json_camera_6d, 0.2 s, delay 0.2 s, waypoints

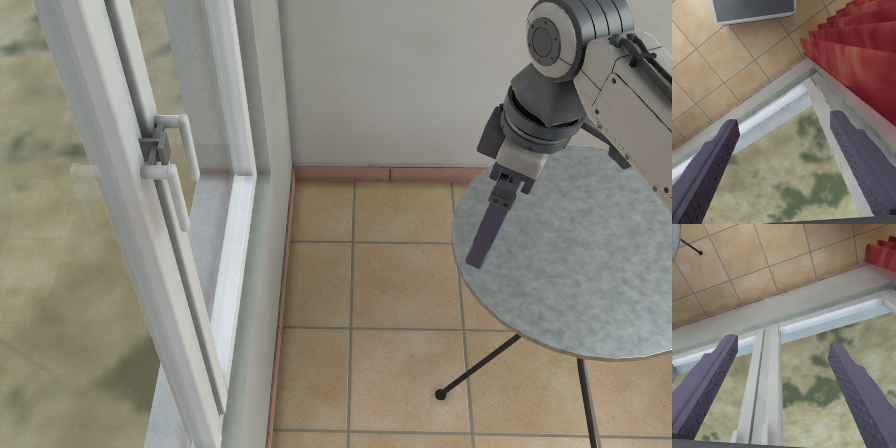R 159 1 825, -13 62 77, -43 67 -61, 80. L -70 326 513, 2 65 76, -52 65 -55, 80. Camera 2082, -2 -65 -76
{"right": {"position": [0.159, 0.001, 0.825], "rotation": [0.893, 0.413, -0.178, -0.429, 0.665, -0.611], "gripper": 0.080}, "left": {"position": [-0.070, 0.326, 0.513], "rotation": [0.853, 0.384, -0.354, -0.521, 0.653, -0.549], "gripper": 0.080}}

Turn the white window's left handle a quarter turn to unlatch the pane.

{"right": {"position": [0.081, -0.018, 0.907], "rotation": [0.865, 0.494, 0.087, -0.320, 0.678, -0.661], "gripper": 0.080}, "left": {"position": [-0.061, 0.317, 0.520], "rotation": [0.834, 0.407, -0.373, -0.552, 0.639, -0.536], "gripper": 0.080}}
